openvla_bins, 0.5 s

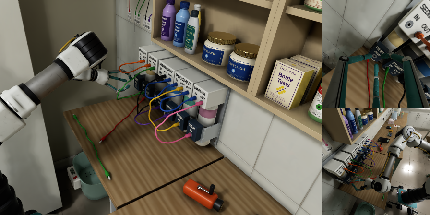R -179 -138 1355, 68 8 73, 68 30 -67, 32, tips 0 -22 200, 19 11 199, -19 11 199. Base. Camera 780, 8 -84 -54

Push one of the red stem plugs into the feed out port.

126 132 134 128 130 116 46 128 128 128 128 128 128 128 128 128 128 128 128
